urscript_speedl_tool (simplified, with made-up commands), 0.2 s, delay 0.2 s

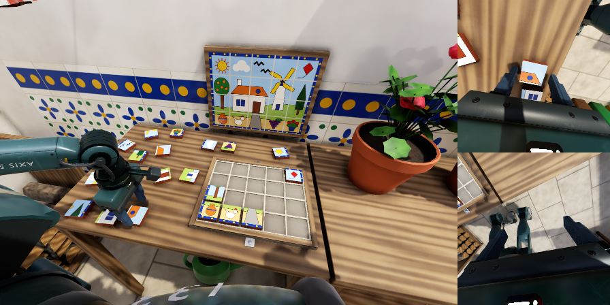R 367 215 64, 0 100 0, 93 0 -37, 110. L -248 454 289, 0 100 1, -16 1 -99, 61. Base. Head 22 41. Camera 1297, 0 66 75, 100 0 0

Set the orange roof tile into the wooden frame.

right: speedl(in_tool([0.000, 0.000, 0.000, 0.00, 0.00, 0.00]), a=5)
right: rq_move(0)
left: speedl(in_tool([-0.002, 0.000, -0.001, 0.00, 0.00, 0.00]), a=5)
left: rq_move(113)
set_base([0.000, 0.000, 0.00])
set_head([0.00, 0.00])
